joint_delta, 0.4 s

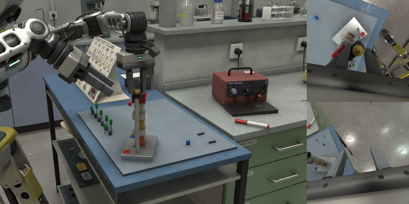R joints 122 73 -94 129 -105 70 51, 459 -243 343, 77 14 -62, 18 -98 0, 55. L joints 109 7 -94 65 -73 96 2, 500 4 259, 1 0 -100, -83 -55 0, 32. Torso joints 433. Base. Camera 627 -1059 607, -6 94 -34, 100 7 0

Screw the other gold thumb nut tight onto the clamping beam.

L527496452499543473999500 B500500500
